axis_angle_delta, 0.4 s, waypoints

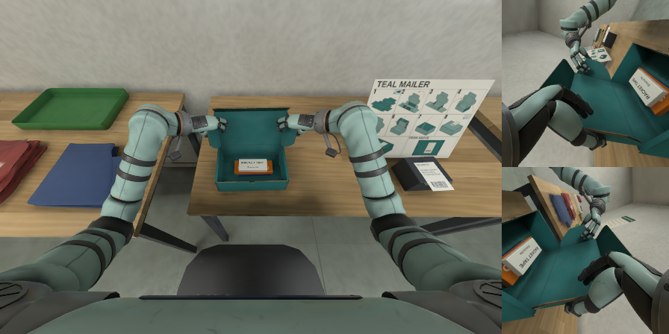R 517 -113 196, 48 24 -85, 15 93 34, 37, tips 13 3 104, 17 51 105, 4 54 105. L 512 103 197, 50 -21 -84, -19 92 -34, 37, tips 12 -2 104, 18 -49 105, 3 -53 105. Base. Head 0 52. Camera 121 0 596, 53 0 -85, 0 -100 0

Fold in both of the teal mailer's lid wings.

right position: 0.0 -0.2 0.0; rotation: -0.04 0.58 0.82 0.1; gripper: 2.7; thumb: 0.1 0.3 0.0; index: 0.0 -0.8 0.0; middle: 0.0 -0.8 0.0
left position: -0.2 0.0 0.0; rotation: -0.05 0.59 -0.81 0.1; gripper: 1.6; thumb: 0.1 -0.3 0.0; index: 0.0 0.8 0.1; middle: 0.0 0.8 0.0
base: 0.0 0.0 0.0
